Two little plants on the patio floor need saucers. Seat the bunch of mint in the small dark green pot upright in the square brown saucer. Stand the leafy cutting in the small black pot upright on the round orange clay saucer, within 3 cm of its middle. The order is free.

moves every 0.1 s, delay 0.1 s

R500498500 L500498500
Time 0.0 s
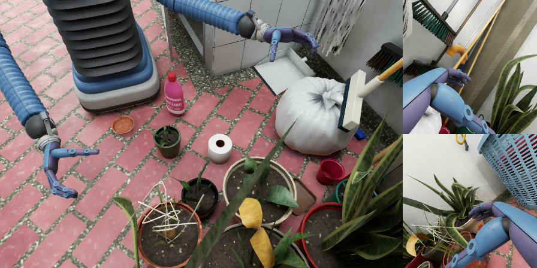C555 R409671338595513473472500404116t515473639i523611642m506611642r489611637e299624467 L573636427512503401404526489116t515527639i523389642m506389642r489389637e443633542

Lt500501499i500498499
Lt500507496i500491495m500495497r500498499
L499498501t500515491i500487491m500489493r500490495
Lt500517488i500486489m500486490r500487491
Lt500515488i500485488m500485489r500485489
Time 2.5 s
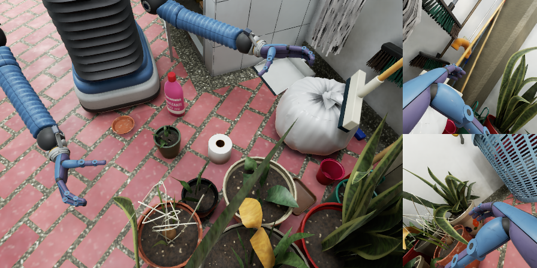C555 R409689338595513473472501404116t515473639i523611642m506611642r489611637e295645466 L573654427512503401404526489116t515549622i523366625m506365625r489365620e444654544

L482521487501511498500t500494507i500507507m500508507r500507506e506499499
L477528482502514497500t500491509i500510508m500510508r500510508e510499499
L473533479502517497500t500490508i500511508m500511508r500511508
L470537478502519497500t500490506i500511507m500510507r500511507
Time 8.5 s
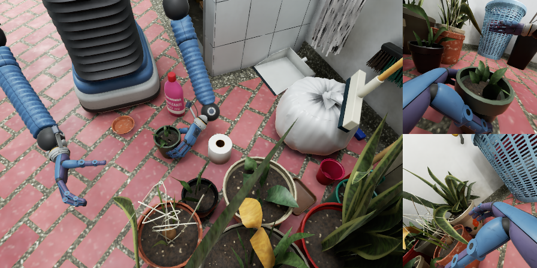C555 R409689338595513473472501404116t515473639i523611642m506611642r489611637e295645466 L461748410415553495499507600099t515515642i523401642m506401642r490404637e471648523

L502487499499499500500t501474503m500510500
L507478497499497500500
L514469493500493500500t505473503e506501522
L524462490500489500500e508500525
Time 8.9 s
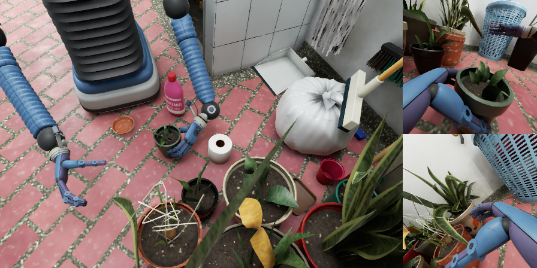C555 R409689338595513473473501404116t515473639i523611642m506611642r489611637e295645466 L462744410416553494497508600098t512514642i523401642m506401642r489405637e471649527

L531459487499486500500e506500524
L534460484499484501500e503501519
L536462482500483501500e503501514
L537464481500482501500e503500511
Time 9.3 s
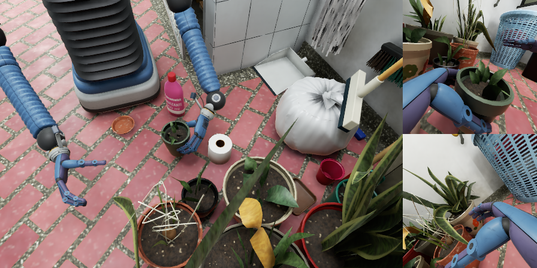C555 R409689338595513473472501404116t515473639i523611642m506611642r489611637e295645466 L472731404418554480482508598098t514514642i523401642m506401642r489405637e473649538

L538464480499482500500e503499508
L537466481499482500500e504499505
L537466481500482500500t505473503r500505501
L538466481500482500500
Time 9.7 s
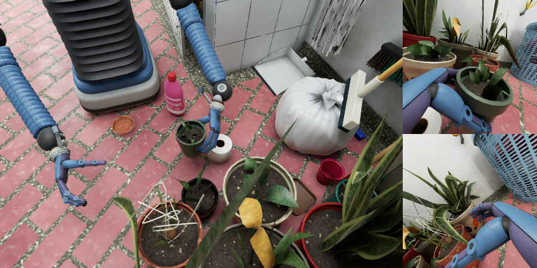C555 R409689338595513473473501404116t515473639i523611642m506611642r489611637e295645466 L490715394427553458454508589098t514514642i523401642m506401642r489405637e475649543

L539465483499482500500
L539465485499482500500
L540465488500482500500
L541465493500483500500e492503495
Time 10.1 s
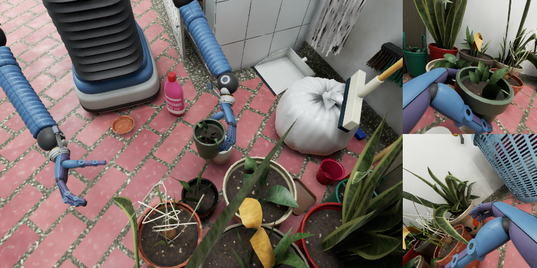C555 R409689338595513473473501404116t515473639i523611642m506611642r489611637e295645466 L508702386440553440433507574098t515514642i523401642m506402642r489405638e478648544

L542466498499483500500
L544470504499482500500
L547475508500482499500e485504493
L548481509500483499500e499500495
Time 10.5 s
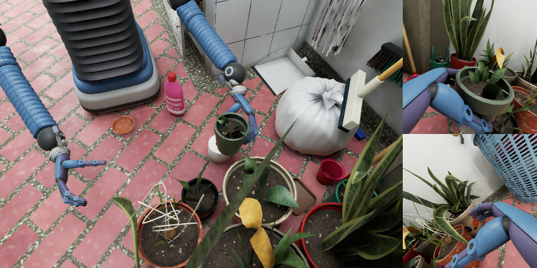C555 R409689338595513473472501404116t515473639i523611642m506611642r489611637e295645466 L527689383457552427416507554098t515514642i523401642m506402642r489406638e472650542

L551486508500484500500e498500486
L551492503500486500500e491501473
L551497497500486500500t502473502r501504500e492500463
L551501490500487500500e498497456
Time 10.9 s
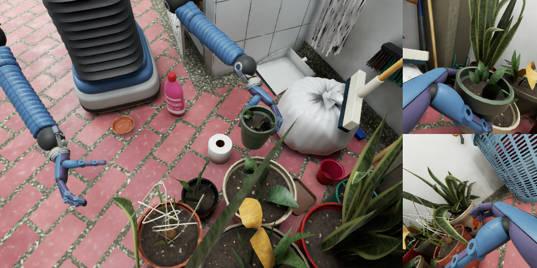C555 R409689338595513473472501404116t515473639i523611642m506611642r489611637e295645466 L549684386475553419406507534098t515514642i523401642m506402642r489406638e470650537

L550504485500488500500
L548506481501490499500
L546507477501491499500
L544508473500491499500
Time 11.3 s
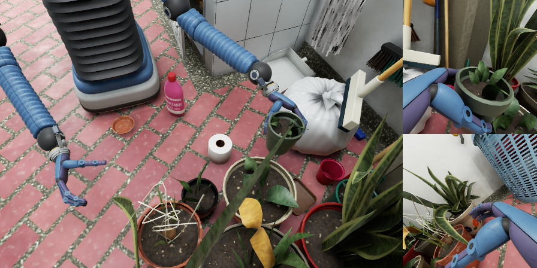C555 R409689338595513473473501404116t515473639i523611642m506611642r489611637e296645466 L571687380489552416402507518098t514514641i523401642m506402642r489405638e473647519

L543509470500492500500
L538508471501493500500
L534506474501494500500
L524505479501496500500
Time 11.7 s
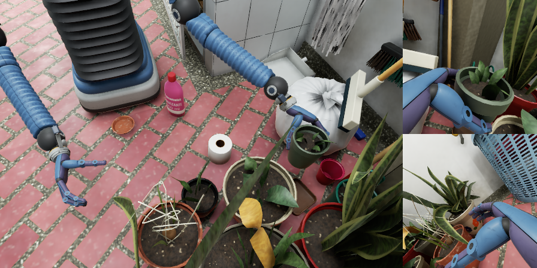C555 R409690338595513473472501404116t515473639i523611642m506611642r489611637e295645466 L590691368498552415400507506098t514514641i523401642m506402642r489405638e484638499

L517502485501497499500
L509500492
L503497497
hold
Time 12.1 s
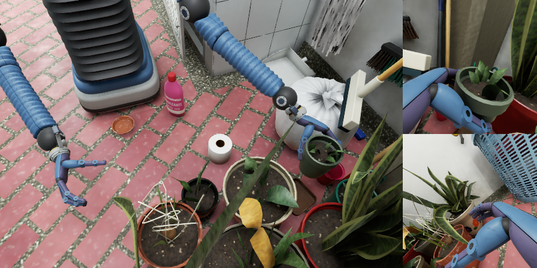C555 R409690338595513473472501404116t515473639i523611642m506611642r489611637e295645466 L598694361502553415400508502098t514514641i523401642m506402642r489405638e492630488

Lt504473503
hold
hold
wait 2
L499494501
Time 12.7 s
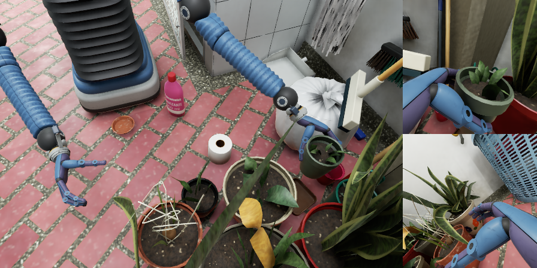C555 R409689338595513473472501404116t515473639i523611642m506611642r489611637e295645466 L599694361502553415400508502098t515514641i523401642m506402642r489405638e492629488

hold
hold
hold
L499497501
R499504502e501504498 L499502502e502503499
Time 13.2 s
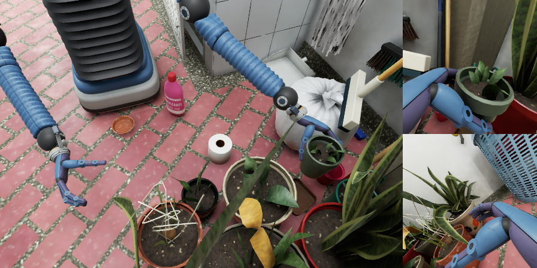C555 R409689338595513473473501404116t515473639i523611642m506611642r489611637e295645466 L599694361502553415400508502098t515514641i523401642m506402642r489405638e491630488

R499513503e500512499 L499511503e500513499
R499523504501500500500e499522500 L498521504e498525499
R499526502e499527499 L498525503500500500500e498530499
R499526501e499527497 L499524501500500500500e499530499
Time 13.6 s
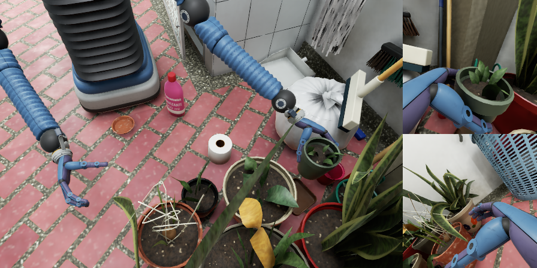C555 R409696339595514473473501404116t515473639i523611642m506611642r489611637e295650467 L598701362502554416400507502098t515514641i523401642m506402642r489405638e491635488

R499522501e499526498 L500519501e498530498
R499521501500500500500e500527499 L499519502e497530499
R500519500e500527499 L499516501e496530498
R500518500e500527499 L500515500e496530498
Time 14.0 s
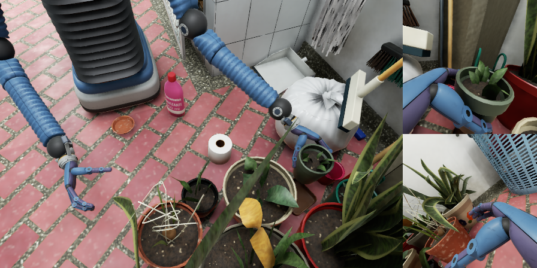C555 R409708340595514473473502404116t515473639i523611642m506611642r489611637e294661467 L598713363502554416400507502098t515514641i523401642m506402642r489405638e489649488

R500518500e500528500 L500515500e496531497
R500517500e500528500 L500515500e496531498
R500515499e500528500 L500513499e496531497
R500513497e501528499 L500509498e496530496
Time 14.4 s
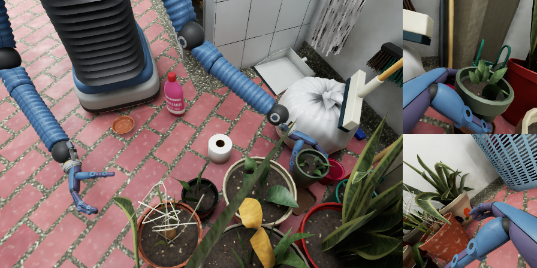C555 R409717340595514473473502404116t515473639i523611642m506611642r489611637e294673468 L598722363502554416400507502098t515514641i523401642m506402642r489405638e486662487

R501510497499500499500e501528500 L500506497e494530495
R502501496e502523500 L501498496498500500500e495524494
R501495497 L501491497e499511496
L501490498e502499498
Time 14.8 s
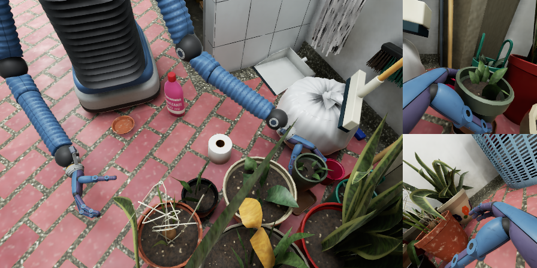C555 R409722338595514473473501404116t515473639i523611642m506611642r489611637e294685469 L598727362502553416400507502098t515514641i523401642m506402642r489405638e483675485

R500497500499500500500 Le504496500
hold
hold
R500499501 L499501497500499499500
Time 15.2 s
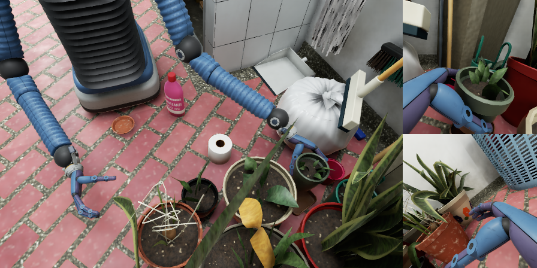C555 R409720338595513473473500404116t515473639i523611642m506611642r489611637e294685469 L599725361502553415400507502098t515514641i523401642m506402642r489405638e483675485

L498508494
L496519491
L497525489
L497527487
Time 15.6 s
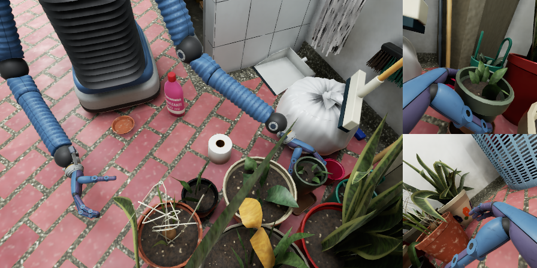C555 R409720338595513473473500404116t515473639i523611642m506611642r489611637e294685469 L598730358503553415400508501098t515514641i523401642m506402642r489405638e485674483

L498526490
L498524495
L499520498
L500513500
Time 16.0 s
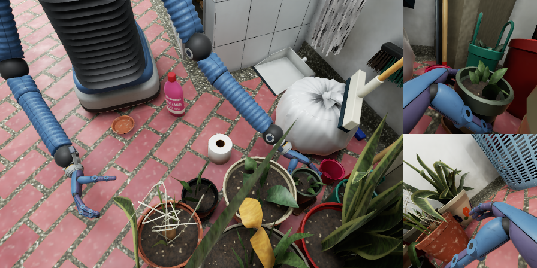C555 R409720338595513473473500404116t515473639i523611642m506611642r489611637e294685469 L597743353503553415400508501098t515514641i523401642m506402643r489405638e496668480

L500507502
hold
hold
hold
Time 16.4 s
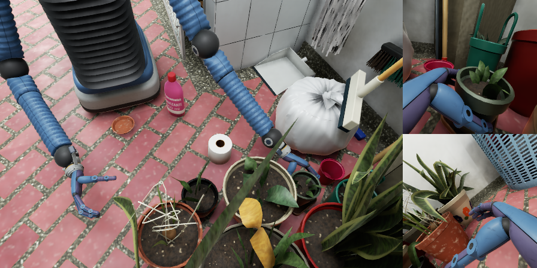C555 R409720338595513473473500404116t515473639i523611642m506611642r489611637e294685469 L598747353503553415400508501098t516514641i523401642m506402643r489406638e502664479

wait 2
Rt500499500i500502499
Rt500494497i500508496m500504498r500502499
Rt500486492i500516490m500513493r500509495
Rt500481486i500515489m500515490r500515490
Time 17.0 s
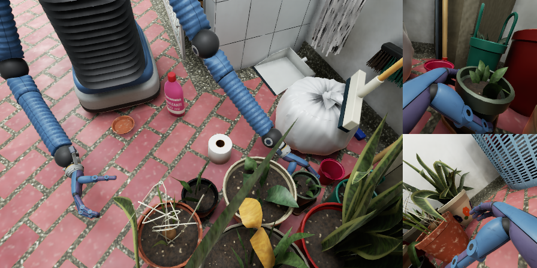C555 R409720338595513473473500404116t515469637i523616639m506614641r489613637e294685469 L598747353503553415400508501098t517514642i524401642m506402642r490406638e502664479

Rt500485488i500515488m500514489r500516488 Lt500472503i498518500
Ri500510492m500511490r500510492
Rt500496496m500508493r500510493
hold
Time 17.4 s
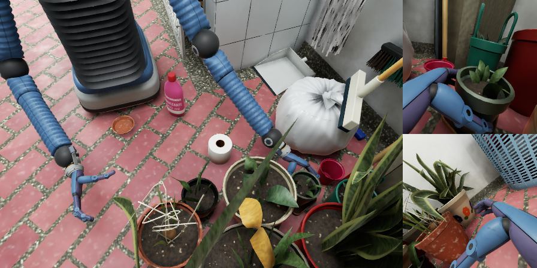C555 R409721338595513473473500404116t515452624i523633626m506630629r489630625e294685469 L598747353503553415400508501098t517514642i523401642m506402642r490406638e502664479

Rm500502499r500504497
hold
Re497497494
Re494496491
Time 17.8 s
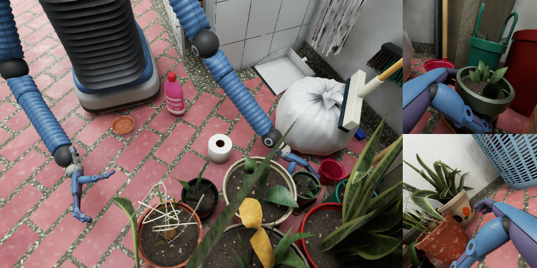C555 R409721338595513473473500404116t515451623i523635625m506635625r489636621e294685469 L598747353503553415400508501098t517514642i523401642m506402642r490406638e502664479

Re492496490 Lt499472503
Re492496490
Re491495488
Re490493486
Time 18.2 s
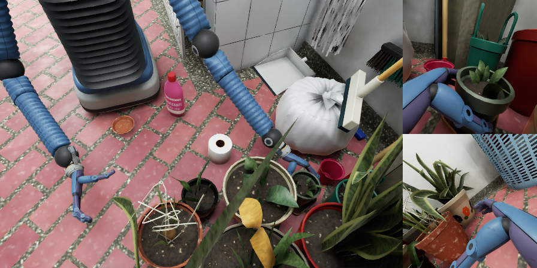C555 R409721338595513473473500404116t515451623i523635625m506635625r489636621e291684466 L598747353503553415400508501098t516514642i523401642m506402642r490406638e502664479

Re488492484
Re486490481
Re485488478
Re484486474
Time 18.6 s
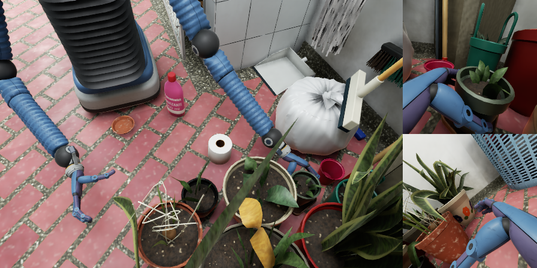C555 R409721338595513473472500404116t515451623i523635625m506635625r489636621e286681461 L598747353503553415400508501098t516514642i523401642m506402642r490406638e502664479

Re483484472
Re484483470
R500497500e486481469 Lt498472503r501504499
Re487480468
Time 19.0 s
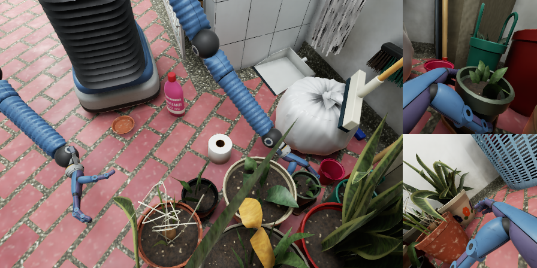C555 R409721338595513473472500404116t515451623i523635625m506635625r489636621e279674450 L598747353503553415400508501098t516514642i523401642m506402642r490406638e502664479

Re489480467
Re491480468
Re494479468
R502499500t500502502i500497502m500498502r500497502e498481472 L499499501t499482503i499512501m500506500r500503500
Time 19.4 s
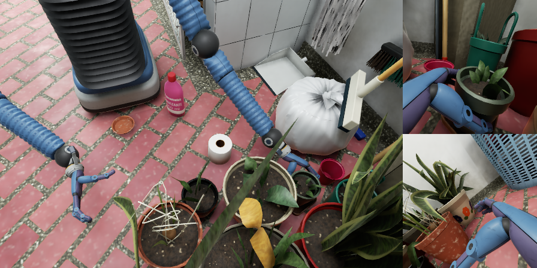C555 R409720338595513473472500404116t515451623i523635625m506635625r489636621e274666437 L598747353503553415400508501098t515514642i523401642m506402642r490406637e502664479

R507503502500500501500t500505505i500493505m500494505r500494505e506492484 Lt500496501i500503500m500501500r500501500
R513508505500500502500t500508508i500490508m500491508r500491508e514504495 L498499501t500501500i500499500m500499500r500499500
R522514508500500503500t500509508i500490508m500490508r500490508e522511501
R530517509500500504500t500509506i500490508m500489508r500489508e529514502 Li499499500m500499500r500498500
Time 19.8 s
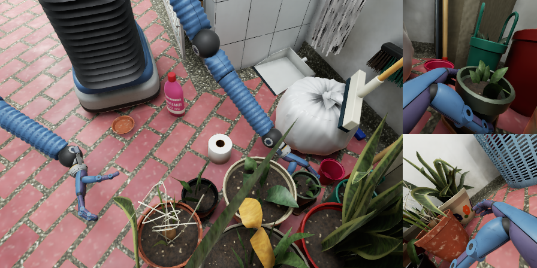C555 R413724339595515472472500404116t515457629i523627632m506628632r489628627e275662430 L598748353503553415400508501101t517517641i524400642m506401642r490405637e502663479

R534518511500500505500t500508505i500495504m500494504r500494504e533515503 Lt499500500i499499500m500499500
R535518512500501505500t500501500i500495503m500495503r500495503e534515504 L498494501t499501501i500496500m500496500r500496500
R536517512500501505500t500499499e536515504 L498488504t499506499i500493500m500493500r500491500
R537515513500501505500t500499499e537514505 L498480509500501499500t500509497i500491500m500490500r500488500
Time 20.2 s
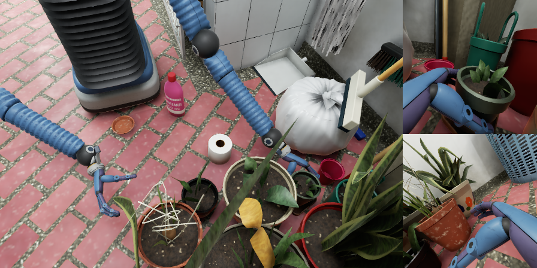C555 R427732344594521472472498404116t515464634i523619638m506618638r489619633e287668431 L597747354503553415400508501107t515519642i523396642m506398643r490401637e502664480

R537513513499501505500t500500501e537513505 L498468514499502499500t500511495i500491498m500490498r500486499
R538513513500502505500e539512506 L498459519499502499500i500494498m500492497r500489498
R538513513500503505500e540512507 L499454522499502498500t500505498
R539510512500503505500t500501500e541510507 L499449521499502498500
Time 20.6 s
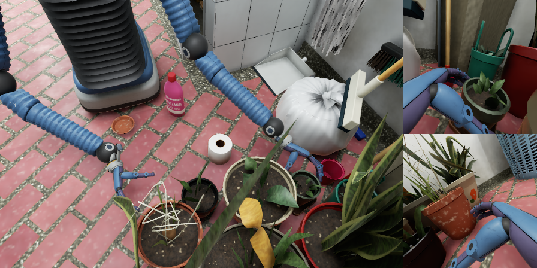C555 R443739349591528470470495405116t515466636i523617639m506617639r489618634e302673433 L597735360501553415400509504116t515530637i523386640m506386640r490385636e491673487

R539509513500504505500t500500499i500499501e543509508 L498448521500502499500
R539508512500504504500t500501500e544506506 L496448519500502499500e485510516
R538508512501505504500e544503504 L495452518
R534507510501505504500e542502505 L494461516499500500500
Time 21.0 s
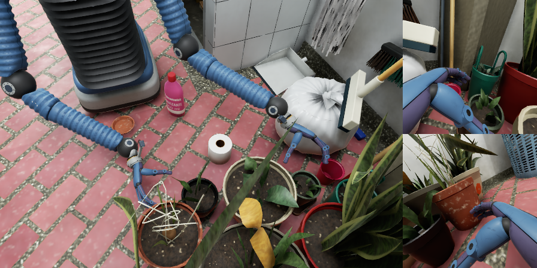C555 R460744354588533465465493406116t515467635i523616639m506617639r489618634e318676436 L596713369500553415401511506116t515531637i523386640m506385640r490384635e480680494

R526505508500504504500i500501499e534502506 L494471511
R517502505 L496481507499500500500
R508500502500501501500 L497491503
L499496501
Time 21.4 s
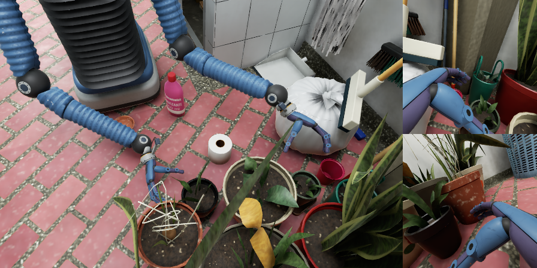C555 R469747356584537461461492408116t515467635i523617639m506617639r489618634e332677438 L594704373500552415401510506116t515531637i523386640m506385640r490384635e475682497

hold
hold
hold
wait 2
R499496500 L499498499
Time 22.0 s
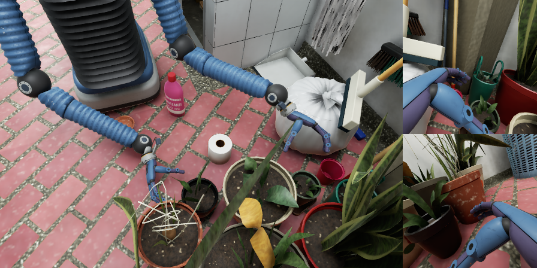C555 R469747356584537461461492408116t515467635i523617638m506617639r489618634e332677438 L594703373500552415401510506116t515531637i523386640m506385640r490384635e475682498

hold
hold
hold
R506500498500502500500
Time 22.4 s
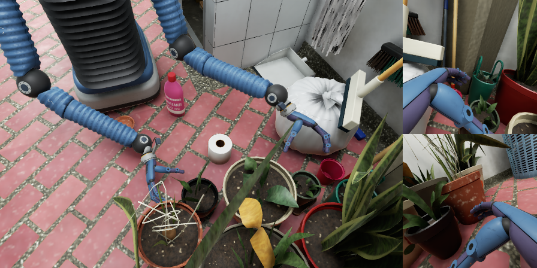C555 R469746356584537461461492408116t515467635i523617638m506617639r489618634e332677438 L594704373500552415401510506116t515531637i523386640m506385640r490384635e475682497

R513502495499504500500
R523505491496506498500
R530509488494508498500e564489501
R535509487496508499500e577480496
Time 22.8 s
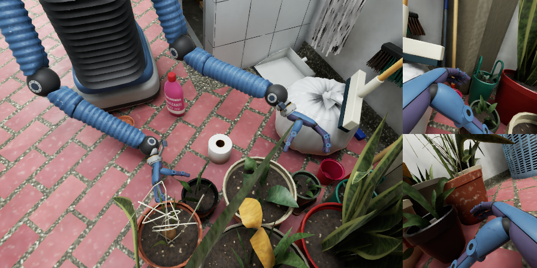C555 R476749353582534454455489411116t515467635i523617638m506617639r489618634e342676439 L594704373500552415401510506116t515531637i523386640m506385640r490384635e475682497

R535507485498509499500e582470495
R529503486501508500500e574469499
R521502489504506502500e560475505
R514501491506504502500e546479508
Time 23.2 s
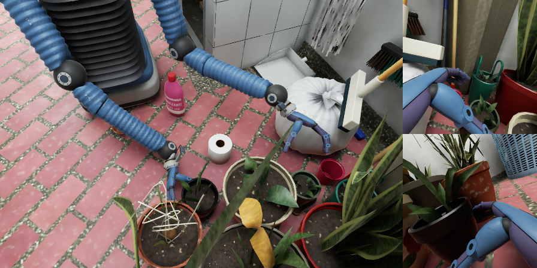C555 R489752346577533445445488417116t515467635i523617638m506617639r489618634e373666437 L594704373500552415401510506116t515531637i523386640m506385640r490384635e475682497

R511499494505503501500e538482508
R506499499503502501500e525489506 L499498500
Re513495504
hold
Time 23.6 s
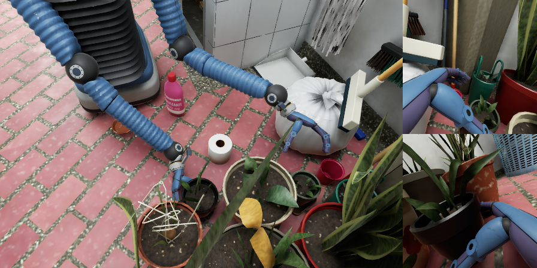C555 R493754344574537444442492419116t515467635i523617638m506617639r489618634e386660439 L594704373500552415401510506116t515531637i523386640m506385640r490384635e475682497

hold
hold
Rt500504502i500497502m500497502r500497502 L500498500
Rt500508504i500493504m500493504r500493503
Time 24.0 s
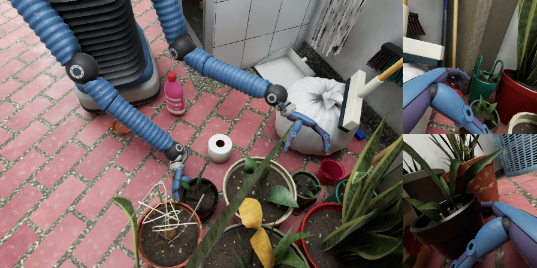C555 R493753344574537444442492419116t515467635i523617638m506617639r489618634e386660439 L594704373500552415401510506116t515531637i523386640m506385640r490384635e475682497

Rt500510505i500491503m500490503r500490503
Rt500510504i500490502m500489502r500489502
Rt500498499i500501500m500489500r500490501
Rt500501500i500499500m500499500r500498500
